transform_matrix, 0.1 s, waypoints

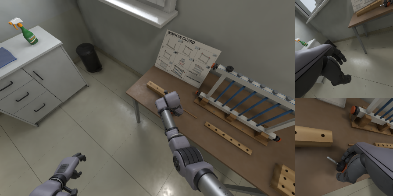R 574 -211 24, -4 34 -94, 11 -93 -34, 44, tips 15 17 124, 23 75 125, 5 76 125, -11 40 66, -27 37 59. L 292 318 120, 0 -2 -100, -100 10 -1, 44, tips 15 -17 124, 23 -76 125, 5 -76 125, -11 -40 66, -27 -38 59. Base. Head -6 60. Camera 226 -8 854, 50 -6 -87, -11 -99 0
right matrix: 0.993 0.115 -0.040 0.574 0.122 -0.932 0.342 -0.211 0.002 -0.344 -0.939 0.024; gripper: 0.044; thumb: 0.015 0.017 0.124; index: 0.023 0.075 0.125; middle: 0.005 0.076 0.125; ring: -0.011 0.040 0.066; little: -0.027 0.037 0.059
left matrix: -0.099 -0.995 0.005 0.292 -0.995 0.099 -0.017 0.318 0.017 -0.007 -1.000 0.120; gripper: 0.044; thumb: 0.015 -0.017 0.124; index: 0.023 -0.076 0.125; middle: 0.005 -0.076 0.125; ring: -0.011 -0.040 0.066; little: -0.027 -0.038 0.059
base: 0.000 0.000 0.000
head: -0.111 1.046

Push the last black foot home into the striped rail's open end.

right matrix: 0.993 0.114 -0.043 0.573 0.122 -0.934 0.337 -0.210 -0.001 -0.340 -0.940 0.022; gripper: 0.039; thumb: 0.015 0.020 0.124; index: 0.023 0.072 0.125; middle: 0.005 0.072 0.125; ring: -0.012 0.041 0.065; little: -0.027 0.037 0.060
left matrix: -0.099 -0.995 0.005 0.292 -0.995 0.099 -0.017 0.318 0.016 -0.006 -1.000 0.120; index: 0.023 -0.077 0.125; ring: -0.011 -0.040 0.065
head: -0.108 1.046
